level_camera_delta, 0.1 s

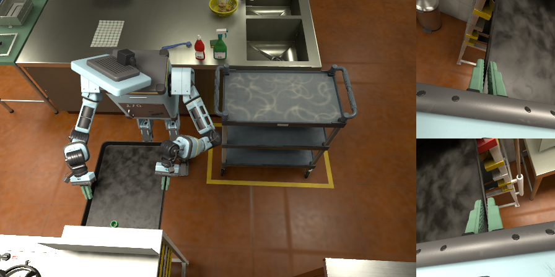R -641 1345 451, 16 71 -69, -97 25 4, 9. L -262 1338 492, -19 72 -67, -98 -21 5, 9. Base. Camera 2444, -3 87 50, 100 3 0

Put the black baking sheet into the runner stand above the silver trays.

R498498450499499501491 L496498450499500499491
